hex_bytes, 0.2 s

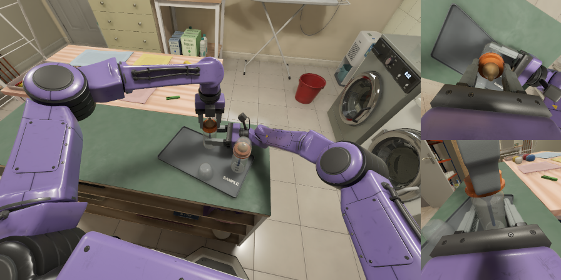R -4 550 453, -98 14 15, 15 -1 99, 55. L -2 482 453, 0 100 0, 100 0 3, 52. Base. Camera 618, 0 79 61, 100 0 0

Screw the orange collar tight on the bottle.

8008008008008008007A18057F58017F58049EB84A800800800
